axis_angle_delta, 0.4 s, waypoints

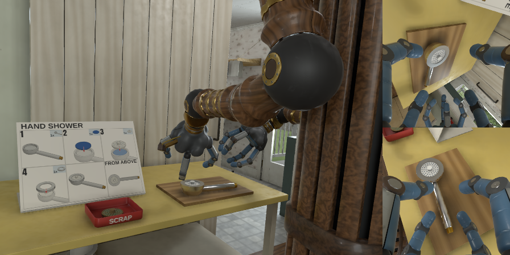R 572 2 153, 15 75 -65, 60 -59 -54, 66, tips 0 -43 179, 43 0 179, 0 43 179, -43 0 179. L 452 217 171, 68 -14 -72, 37 91 18, 111, tips 0 66 178, 65 0 178, 0 -65 178, -65 0 179. Camera -520 546 416, 94 -32 -13, -32 -95 6

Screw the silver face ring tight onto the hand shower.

right position: 0.1 0.1 1.0; rotation: 0.82 0.29 0.49 0.2; gripper: 6.6; thumb: 0.0 0.0 0.0; index: 0.0 0.0 0.0; middle: 0.0 0.0 0.0; ring: 0.0 0.0 0.0
left position: -1.0 0.9 0.4; rotation: -0.16 -0.98 0.07 5.4; gripper: 11.2; thumb: 0.0 0.0 0.0; index: 0.0 0.0 0.0; middle: 0.0 0.0 0.0; ring: 0.0 0.0 0.0
